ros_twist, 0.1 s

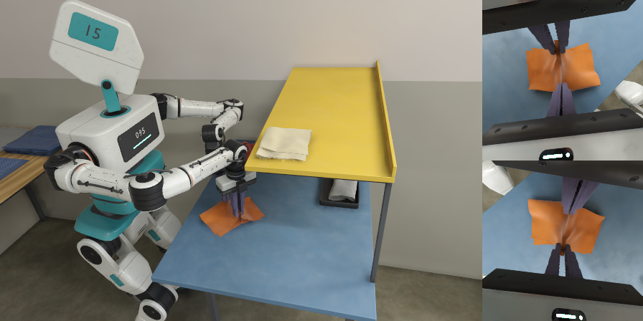R 465 27 60, -7 5 -100, 60 80 0, 11. L 388 87 60, 12 -9 -99, -60 -80 0, 2. Base. Camera 887 -815 841, -36 77 -52, 92 37 -9

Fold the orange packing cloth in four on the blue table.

right_twist: {linear: {x: -0.005, y: -0.009, z: 0.053}, angular: {x: 0.00, y: 0.00, z: 0.00}}
right_gripper: {position: 0.006}
left_twist: {linear: {x: -0.006, y: 0.000, z: 0.041}, angular: {x: 0.00, y: 0.00, z: 0.00}}
left_gripper: {position: 0.000}
cmd_vel: {linear: {x: 0.000, y: 0.000}, angular: {z: 0.00}}
